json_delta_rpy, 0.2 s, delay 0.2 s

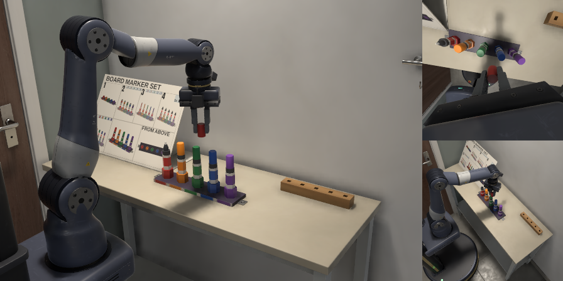R 477 -84 217, 0 0 -100, 47 -88 0, 22. Base. Camera -559 -887 693, 75 55 -37, 59 -81 -3

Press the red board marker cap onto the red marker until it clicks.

{"arm": {"position": {"x": 5.5, "y": 44.8, "z": 14.3}, "rotation": {"roll": 0.2, "pitch": 0.4, "yaw": 0.3}, "grip": 0.00}}
